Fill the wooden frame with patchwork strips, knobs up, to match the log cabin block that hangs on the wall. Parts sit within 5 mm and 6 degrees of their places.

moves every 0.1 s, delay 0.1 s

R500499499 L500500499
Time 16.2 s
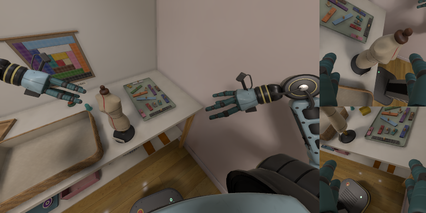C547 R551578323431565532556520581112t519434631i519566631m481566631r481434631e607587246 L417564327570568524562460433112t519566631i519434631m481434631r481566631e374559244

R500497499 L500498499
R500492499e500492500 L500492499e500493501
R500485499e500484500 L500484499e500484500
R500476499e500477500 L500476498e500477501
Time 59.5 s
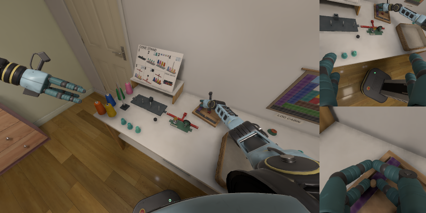C547 R589659407500565576600501499000t519493631i519506630m481513631r481489632e577592295 L417564327570568524562459433112t519566631i519434631m481434631r481566631e374559244

R498503500
R498502500
R498501500
hold
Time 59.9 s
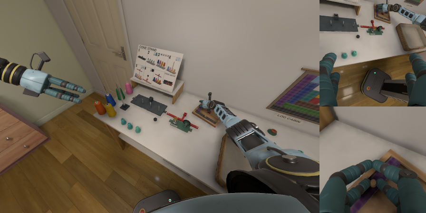C547 R588661407500565576600501499000t519493631i519506630m481513631r481489632e575592297 L417564327570568524562459433112t519566631i519434631m481434631r481566631e374559244

hold
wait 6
Rt500500499i500498499m500495498r500505497
Rt500495500i500504500m500500499r500500499
Rt500489501i500511501m500505500r500493500
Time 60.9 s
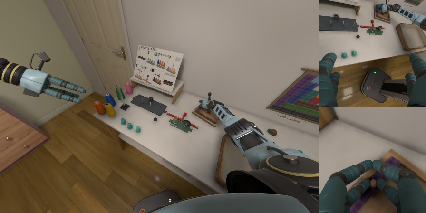C547 R588661408500565576600501499000t519493630i519506630m481513631r481489632e574592298 L417564327570568524562459433112t519566631i519434631m481434631r481566631e374559244

Rt500488501i500514501m500507500r500491500
R499498497i500511501m500507500r500492500
Rm500504500
hold
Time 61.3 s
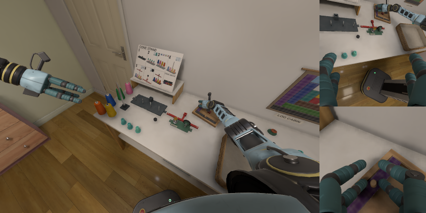C547 R588661407500565576600501499022t519480631i519519631m481520631r481481631e575592297 L417564327570568524562459433112t519566631i519434631m481434631r481566631e374559244

R500499498
hold
hold
R500494498
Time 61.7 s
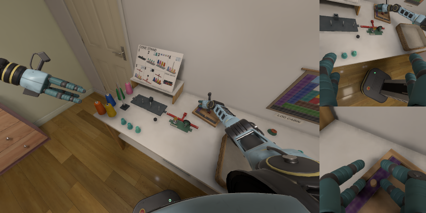C547 R588661407500565576600501499024t519480631i519520631m481520631r481479631e575592297 L417564327570568524562459433112t519566631i519434631m481434631r481566631e374559244

R500486498
R501476497
R502466496501499500500e528495485
R505456494e533490483
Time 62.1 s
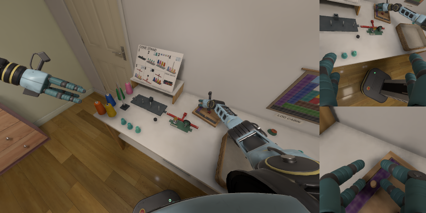C547 R588656407500565576600501499024t519480631i519520631m481520631r481479631e581592293 L417564327570568524562459433112t519566631i519434631m481434631r481566631e374559244

R508447492501498500500e536485482
R511441490501498500500e537481482
R514438489502498500500
R516437487502498500500
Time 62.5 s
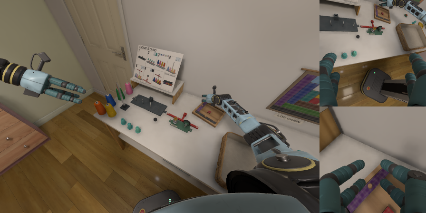C547 R591639405499564577600500501024t519480631i519520631m481520631r481479631e594586286 L417564327570568524562459433112t519566631i519434631m481434631r481566631e374559244

R518436487502497500500
R520437486
R522437486501497500500
R523439485501497500500
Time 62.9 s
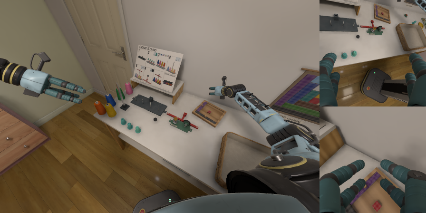C547 R597618401498562578600500503024t519480631i519520631m481520631r481479631e604576281 L417564327570568524562459433112t519566631i519434631m481434631r481566631e374559244

R523442485e522455486
R521447486502498500500e519451486
R519453487e513462489
R513464490
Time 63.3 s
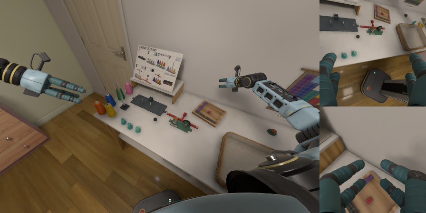C547 R604601397496561579600500505024t519480631i519520631m481520631r481479631e610563277 L417564327570568524562459433112t519566631i519434631m481434631r481566631e374559244

R507479493
hold
hold
hold
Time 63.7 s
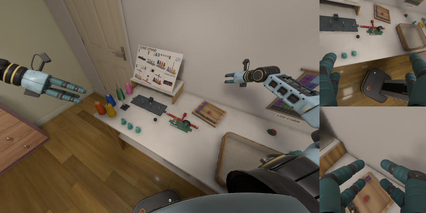C547 R608593395495561579600500506024t519480631i519520631m481520631r481479631e612559274 L417564327570568524562459433112t519566631i519434631m481434631r481566631e374559244

hold
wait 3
R500499497
hold
hold
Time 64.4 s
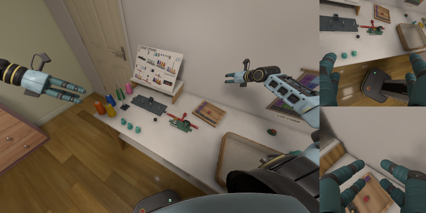C547 R608593395495561579600500506024t519480631i519520631m481520631r481479631e612560274 L417564327570568524562459433112t519566631i519434631m481434631r481566631e374559244

hold
hold
B497496497
B491490490
B484484483
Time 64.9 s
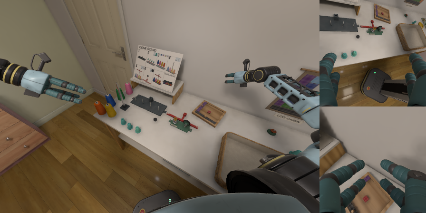C547 R608593395496561579600499506024t519480631i519520631m481520631r481479631e614560272 L417565327570567524562459433112t519566631i519434631m481434631r481566631e377559244

B477478477
B471472471
B466466465
B462462460
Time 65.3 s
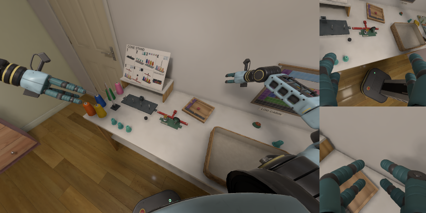C547 R608593395496561579600500506024t519480631i519520631m481520631r481479631e616560271 L417564326570568524562459433112t519566631i519434631m481434631r481566631e378559244

B458459457
B455456454
B453454451
B451453450
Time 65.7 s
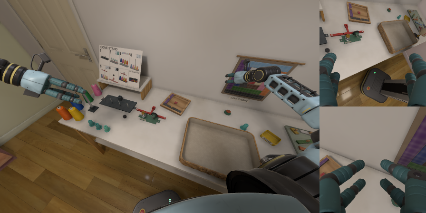C547 R608593395496561579600500506024t519480631i519520631m481520631r481479631e616560269 L417564326570568524562459433112t519566631i519434631m481434631r481566631e378559244

B451453450
B452454450
B454455452
B456457455
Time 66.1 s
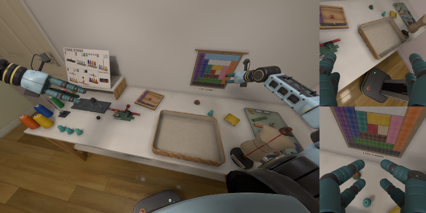C547 R608593395495561579600500506024t519480631i519520631m481520631r481479631e611560274 L417564326570568524562460433112t519566631i519434631m481434631r481566631e374559244

R498498497 B460461459
B464465463
B469470468
B475475474
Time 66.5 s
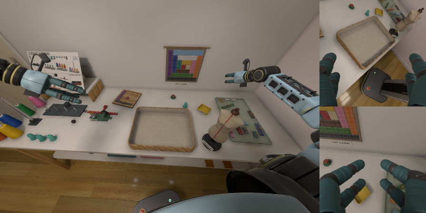C547 R607593395495561579600500506024t519480631i519520631m481520631r481479631e613560272 L416564327570568524562460433112t519566631i519434631m481434631r481566631e375559245

B482481480
B488487487
B494494494
hold
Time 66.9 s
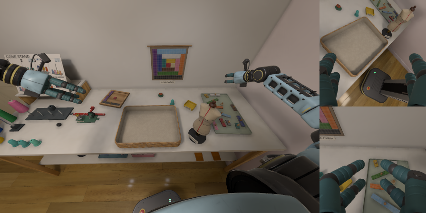C547 R607593395495561579600500506024t519480631i519520631m481520631r481479631e610560274 L416564327569568524562460433112t519566631i519434631m481434631r481566631e373559245

hold
R501509496500502500500
R507521493501504500500
R513534490501506500500
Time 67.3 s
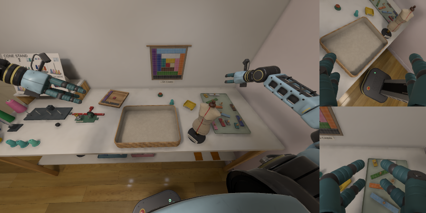C547 R609594394496561579600500505024t519480631i519520631m481520631r481479631e612562273 L417564327570568524562459433112t519566631i519434631m481434631r481566631e375559244

R515543489501508500500
R516551489501510500500
R516557490502512500500
R516560491502513500500
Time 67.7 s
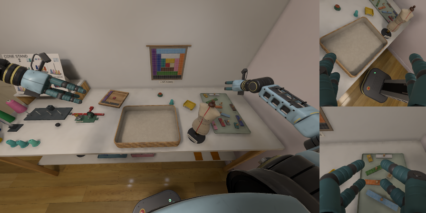C547 R613610392504560580600500495024t519480631i519520631m481520631r481479631e610571271 L417564327570568524562460433112t519566631i519434631m481434631r481566631e374559244

R515562492502513500500
R512562493502513499500
R509562495502513499500e472546505
R506559496501512499500
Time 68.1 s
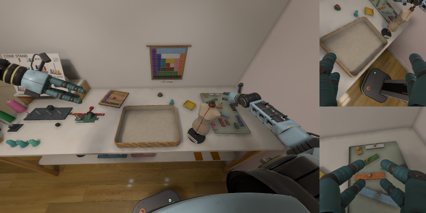C547 R619631389516558580598500480024t519480631i519520631m481520631r481479631e604585270 L417564327570568524562460433112t519566631i519434631m481434631r481566631e374559244

R504555497501511499500
R501548498501508500500
R500541498501505500500
R500531498500503500500
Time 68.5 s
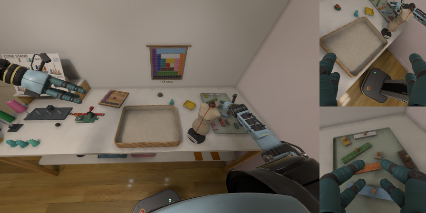C547 R621649389525557578595500469024t519480631i519520631m481520631r481479631e594596274 L417564327570568524562460433112t519566631i519434631m481434631r481566631e374559244

R499523498
hold
R500505499
hold
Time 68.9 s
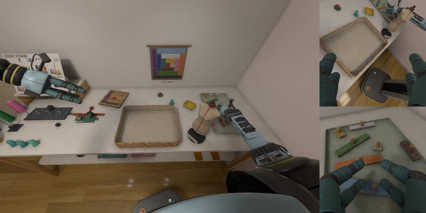C547 R621657389527557578594500467024t519480631i519520631m481520631r481479631e591598276 L417564327570568524562460433112t519566631i519434631m481434631r481566631e374559244

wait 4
R500499499
hold
hold
R501503499t500506500i500494500m500495500r500506500
R502507499
